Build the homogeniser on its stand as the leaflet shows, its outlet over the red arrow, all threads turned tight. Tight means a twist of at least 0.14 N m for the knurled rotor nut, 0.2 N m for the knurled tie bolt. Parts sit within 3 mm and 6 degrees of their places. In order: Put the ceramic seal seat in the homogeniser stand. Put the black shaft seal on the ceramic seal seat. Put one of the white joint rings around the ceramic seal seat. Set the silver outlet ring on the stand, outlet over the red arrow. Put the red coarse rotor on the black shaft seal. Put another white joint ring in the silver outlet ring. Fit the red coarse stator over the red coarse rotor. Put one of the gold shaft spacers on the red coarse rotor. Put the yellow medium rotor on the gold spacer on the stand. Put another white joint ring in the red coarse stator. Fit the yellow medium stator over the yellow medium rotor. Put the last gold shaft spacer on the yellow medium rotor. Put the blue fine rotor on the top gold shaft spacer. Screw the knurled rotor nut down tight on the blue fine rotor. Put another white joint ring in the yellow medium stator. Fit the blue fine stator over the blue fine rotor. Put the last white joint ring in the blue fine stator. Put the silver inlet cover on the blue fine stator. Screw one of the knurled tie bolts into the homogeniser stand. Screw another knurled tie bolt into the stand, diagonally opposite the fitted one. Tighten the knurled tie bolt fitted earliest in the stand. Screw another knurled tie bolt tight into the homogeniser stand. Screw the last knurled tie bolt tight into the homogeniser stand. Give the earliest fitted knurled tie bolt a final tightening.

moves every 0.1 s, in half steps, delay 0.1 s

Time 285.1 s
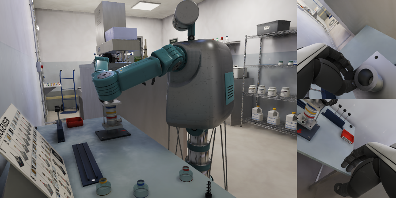C510 R499531599499600500402499481038t514520624i524573625m507573625e583490645 L434543524500600499525499403017t517469623i524437625m506436625e461516435

L498498501500616500500t501478492i498513496m499512495
L498498501502622499500
L499498502502626499500t500489497i499506498m500506498
L499498502500626500500t499500500i500499500m501500500e464478608
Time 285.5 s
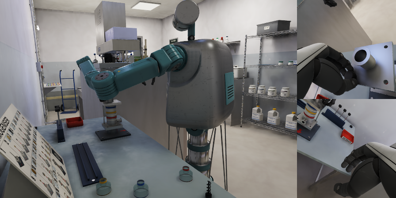C510 R499531599500600500402500481038t514520624i524573625m507573625e583490645 L433544523500600500453500412016t517468623i524437625m505437625e457517445

L501498502500572500500t500501500m501498500e477470557
L501498502498478501500t499501500i500498500
L501500498498406501500
L501498498500380500500
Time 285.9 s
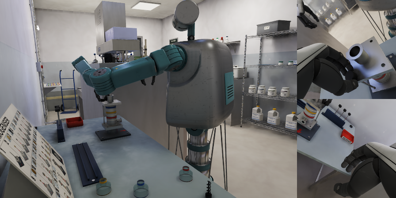C510 R499531599500600500402500481038t514520624i524573625m507573625e583490645 L433543524499600499434499425021t517471624i524435625m506435625e453513455

L502498499502378499500t500499499
L501500502502384499500
L502500501502388499500t498501500i500503500m500499500e523498456
L502500501502388499500t499503501i500504500e516530489
